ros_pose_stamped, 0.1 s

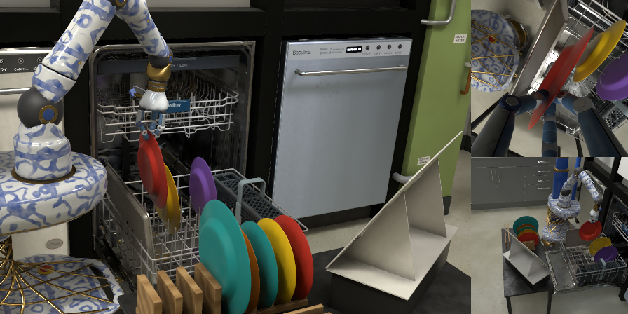R 419 198 624, -12 0 -99, 99 -1 -12, 0, tips 0 -9 146, 5 4 147, -6 4 146. Base. Camera -203 -1510 1264, 45 82 -36, 89 -46 6
pose: {position: {x: 0.4190, y: 0.1984, z: 0.6238}, orientation: {x: -0.708, y: -0.704, z: 0.045, w: 0.042}}
gripper: {position: 0.0000}
thumb: {thumb_x: 0.0000, thumb_y: -0.0092, thumb_z: 0.1465}
index: {index_x: 0.0046, index_y: 0.0037, index_z: 0.1468}
middle: {middle_x: -0.0061, middle_y: 0.0038, middle_z: 0.1463}
base: {forward: 0.0000, left: 0.0000, turn_left: 0.000}

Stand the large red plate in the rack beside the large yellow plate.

pose: {position: {x: 0.4220, y: 0.2460, z: 0.6009}, orientation: {x: -0.708, y: -0.704, z: 0.043, w: 0.043}}
gripper: {position: 0.0126}
thumb: {thumb_x: 0.0000, thumb_y: 0.0078, thumb_z: 0.1367}
index: {index_x: -0.0166, index_y: -0.0097, index_z: 0.1302}
middle: {middle_x: 0.0142, middle_y: -0.0085, middle_z: 0.1309}
base: {forward: 0.0000, left: -0.0001, turn_left: 0.000}
